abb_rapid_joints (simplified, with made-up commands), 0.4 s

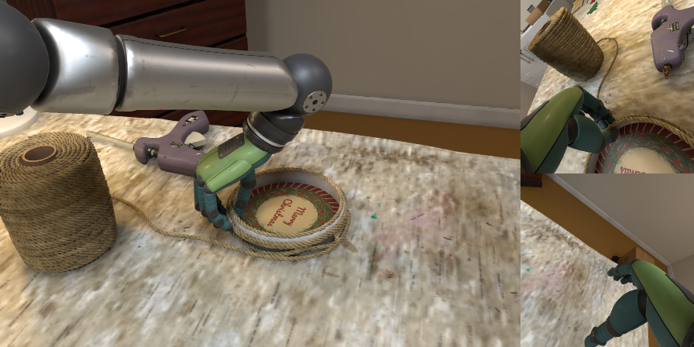R joints 47 38 -45 97 34 -78 40, 624 -219 204, 0 0 -100, 100 0 0, 96, tips 15 -12 123, 21 106 124, 4 106 125, -13 107 122, -28 104 102. L joints 60 1 -77 36 46 -106 156, 582 139 24, 2 0 -100, 49 -87 1, 5, tips 15 -35 124, 21 -56 126, 4 -55 125, -13 -50 122, -28 -52 109. Camera 117 -152 454, 74 38 -56, 42 -90 -5
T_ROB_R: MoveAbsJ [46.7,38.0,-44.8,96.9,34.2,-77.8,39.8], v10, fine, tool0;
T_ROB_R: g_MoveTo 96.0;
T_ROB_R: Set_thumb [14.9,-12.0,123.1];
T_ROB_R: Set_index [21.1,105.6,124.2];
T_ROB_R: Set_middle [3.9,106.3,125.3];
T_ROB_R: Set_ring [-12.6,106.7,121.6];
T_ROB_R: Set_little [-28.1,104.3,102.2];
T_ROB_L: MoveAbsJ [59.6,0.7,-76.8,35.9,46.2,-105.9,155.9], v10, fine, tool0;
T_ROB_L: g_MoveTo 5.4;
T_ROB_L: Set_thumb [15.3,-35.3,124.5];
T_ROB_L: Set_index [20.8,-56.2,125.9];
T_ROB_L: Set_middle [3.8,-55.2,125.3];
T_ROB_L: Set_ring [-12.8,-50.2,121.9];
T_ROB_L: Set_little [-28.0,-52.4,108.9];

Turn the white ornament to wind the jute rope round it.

T_ROB_L: MoveAbsJ [59.4,0.5,-76.7,35.7,46.6,-105.9,155.6], v10, fine, tool0;
T_ROB_L: g_MoveTo 11.1;
T_ROB_L: Set_thumb [15.2,-31.9,124.6];
T_ROB_L: Set_index [20.7,-59.7,125.9];
T_ROB_L: Set_middle [3.8,-58.3,125.2];
T_ROB_L: Set_ring [-12.9,-53.7,122.0];
T_ROB_L: Set_little [-27.9,-55.8,108.9];
